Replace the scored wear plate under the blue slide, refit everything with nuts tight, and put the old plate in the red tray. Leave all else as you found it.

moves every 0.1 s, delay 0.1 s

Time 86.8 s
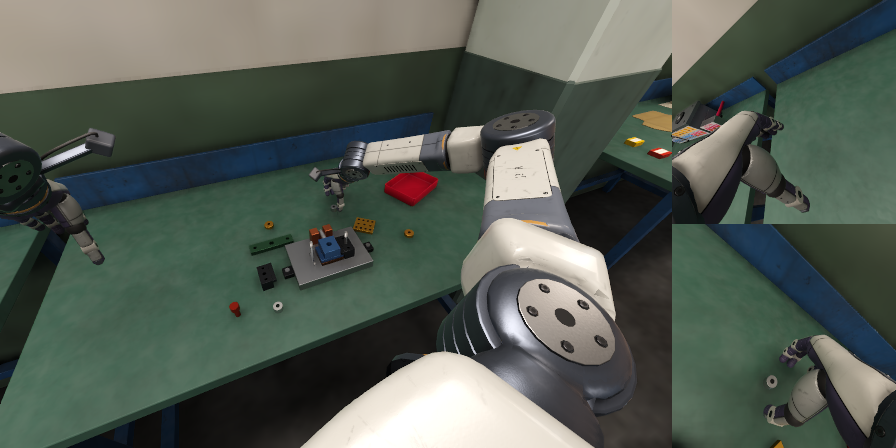C544 R501632418499600504463496593065t515505624i524586625m507586625r490541562l478540556e573556349 L399585329500600500572500430096t515512623i521394624m504394625r487393622l472396602e388565238 E454543

R506467461t500501500r500500502
R507470457500500501500r500500502l501500501
R507475454r500500501l501500501
R507478452500500500500
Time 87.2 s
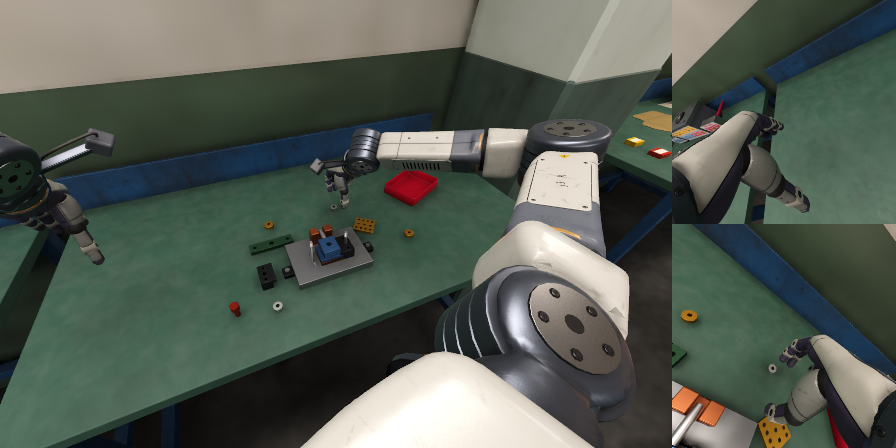C544 R504619402498600504463495593064t515507624i524586625m507586625r490541565l478540558e586555342 L399585329500600500572500430096t515512623i521394624m504394625r487393622l472396602e388565238 E454543

R507483451r500499501
R508488450l500499501
R507497454500500500500
R506507461e514508485
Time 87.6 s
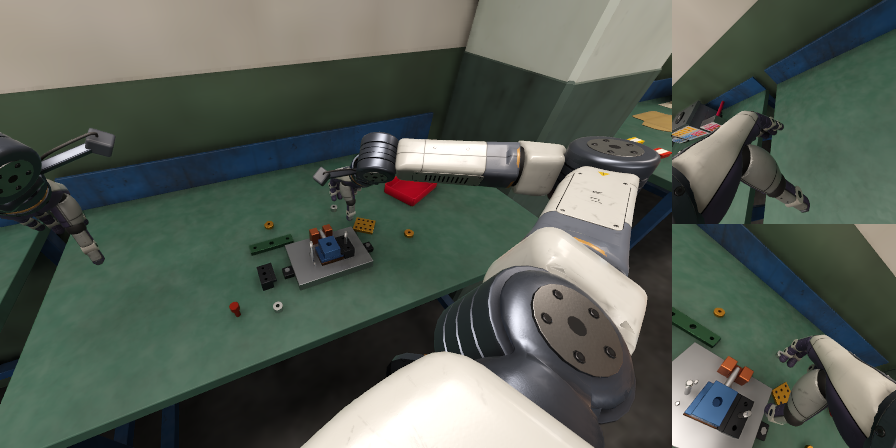C544 R507612382498600505463494593064t515507624i524586625m507586625r490540566l478539559e596558333 L399585329500600500572500430096t515512623i521394624m504394625r487393622l472396602e388565238 E454543

R504518474e508507491
R502525488
R500530496
R500532499
